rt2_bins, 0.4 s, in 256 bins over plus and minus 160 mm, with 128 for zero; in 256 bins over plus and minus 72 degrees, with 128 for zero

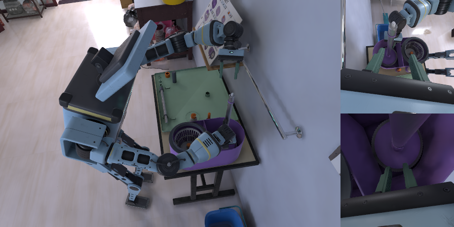R 622 -2 865, 5 31 -95, 98 17 10, 26. L 610 152 1218, -3 -68 -73, -100 3 1, 56. Base. Camera 511 -683 1959, -15 62 -77, 99 14 -7

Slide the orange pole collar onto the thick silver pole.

0 128 137 156 150 134 116 161 86 191 113 134 128 137 125 128 128 128
